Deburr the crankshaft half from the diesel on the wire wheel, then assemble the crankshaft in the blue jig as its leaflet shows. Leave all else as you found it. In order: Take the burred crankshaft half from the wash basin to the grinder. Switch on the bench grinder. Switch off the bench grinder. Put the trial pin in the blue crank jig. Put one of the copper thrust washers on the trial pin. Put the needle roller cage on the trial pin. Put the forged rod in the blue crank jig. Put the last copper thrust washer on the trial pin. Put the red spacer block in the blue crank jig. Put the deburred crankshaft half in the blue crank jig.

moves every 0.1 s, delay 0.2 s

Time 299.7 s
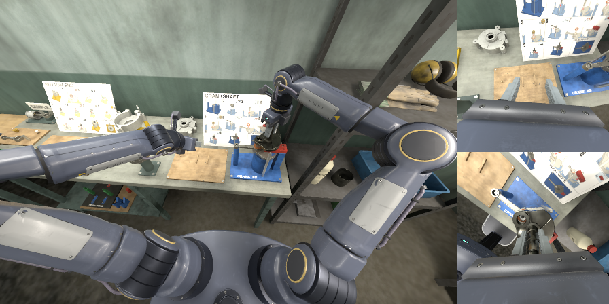C551 R542612364497600505575499566024e592559299 L461621361520574564596499471053e404545268 E504551

R500501498
R500501498
R500502498
R500502498
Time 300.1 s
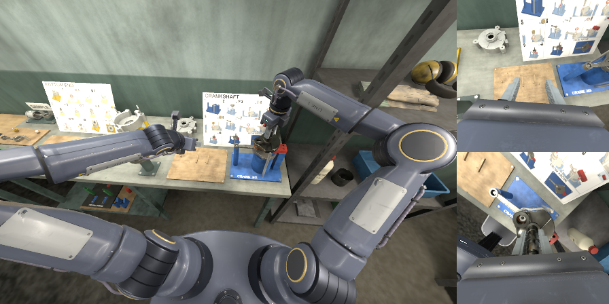C551 R542614364497600505575499566024e592559300 L461621361520574564596499471053e404545268 E504551

R500502498
R501501498
R501501498
R500501498
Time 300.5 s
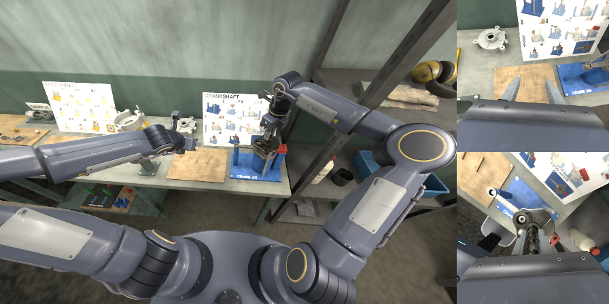C551 R542616364497600505576499566024e593560300 L461621361520574564596499471053e404545268 E504551

R500502498
R500502498
R500500498
hold
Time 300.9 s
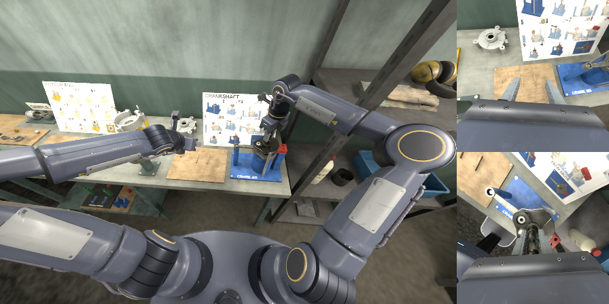C551 R542618364497600505576499566024e593560300 L461621361520574564596499471053e404545268 E504551

hold
R500496499
hold
hold
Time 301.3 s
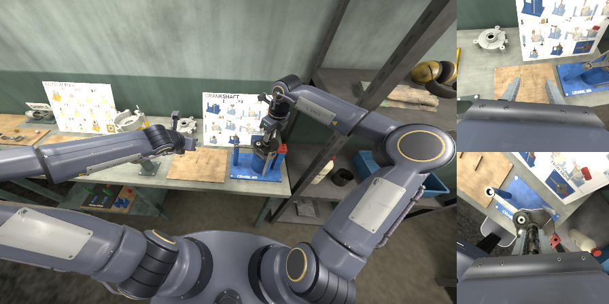C551 R542618364497600505576499566024e593560300 L461621361520574564596499471053e404545268 E504551

hold
hold
hold
hold
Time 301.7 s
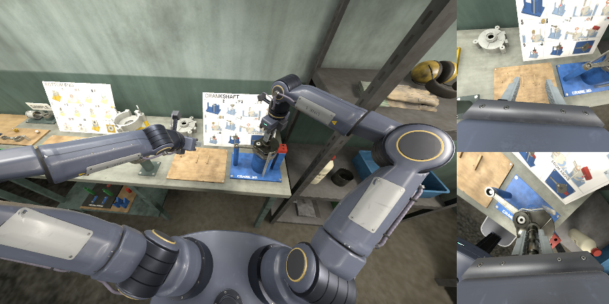C551 R542618364497600505575499566024e593561300 L461621361520574564596499471053e404545268 E504551

hold
R500499499500500500519
hold
hold
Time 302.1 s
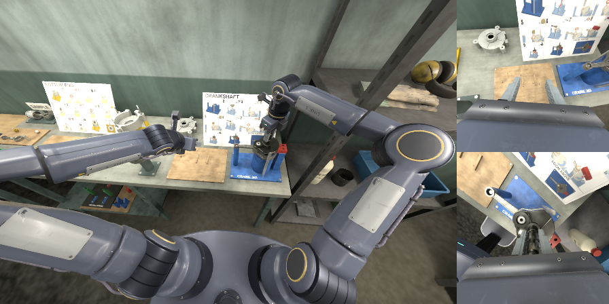C551 R542618364497600505575499566024e593561300 L461621361520574564596499471053e404545268 E504551

hold
hold
hold
R500498498
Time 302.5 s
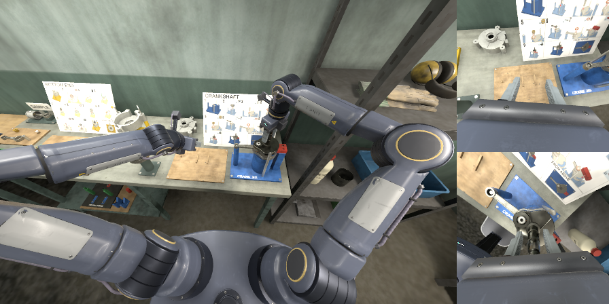C551 R542618365497600505575499566043e593561301 L461621361520574564596499471053e404545269 E504551

R500488498
R500476498
R500466498
R500460498
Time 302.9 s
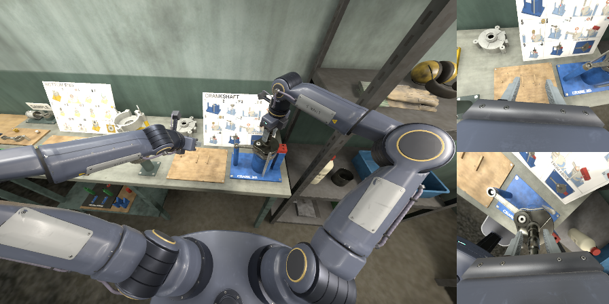C551 R542615364497600505575499566043e593560300 L461621361520574564596499471053e404545269 E504551

R500459498
R501462494
R504473478
R506486465
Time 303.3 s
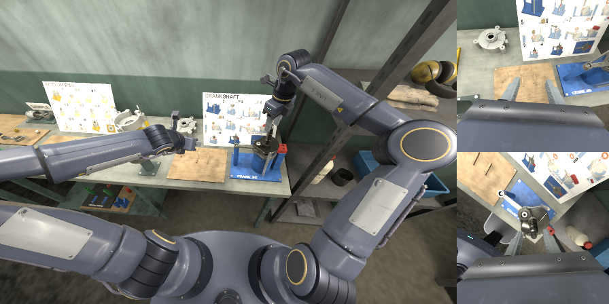C551 R542600364497600505575499566043e589556299 L461621361520574564596499471053e404545269 E504551

R507495464
R505499472
R502500485
hold
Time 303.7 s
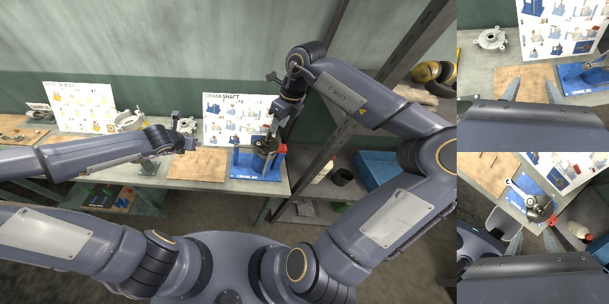C551 R544594352497600505575499566043e592551289 L461621361520574564596499471053e404545269 E504551

L500499499
hold
hold
hold
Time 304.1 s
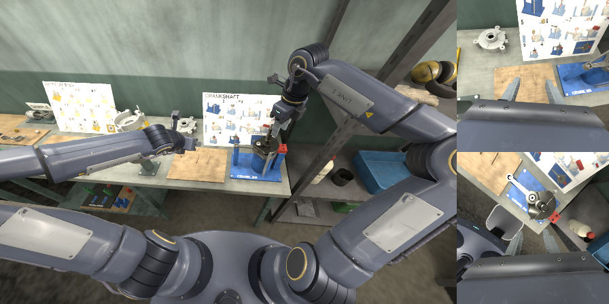C551 R544594350497600505575499566043e593549286 L461621361520574564596499471053e404545269 E504551

hold
hold
hold
hold
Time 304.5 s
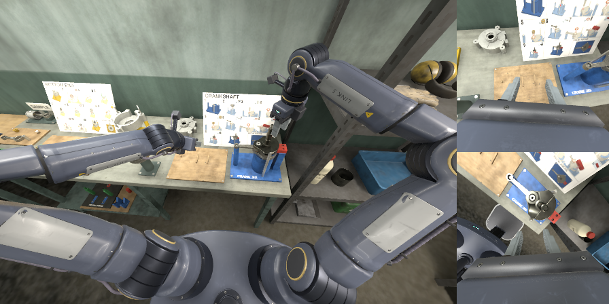C551 R544594350497600505575499566043e593549286 L461621361520574564596499471053e404545269 E504551

hold
hold
hold
hold
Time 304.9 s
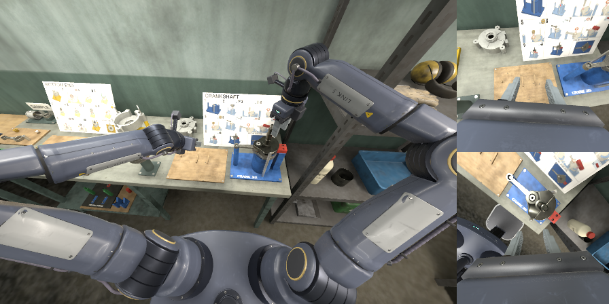C551 R544594350497600505575499566043e593549286 L461621361520574564596499471053e404545269 E504551

hold
hold
hold
hold
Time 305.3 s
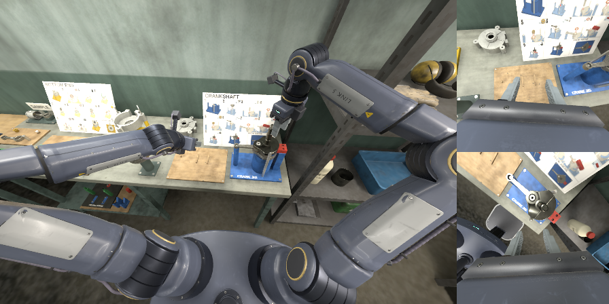C551 R544594350497600505575499566043e593549286 L461621361520574564596499471053e404545269 E504551

done
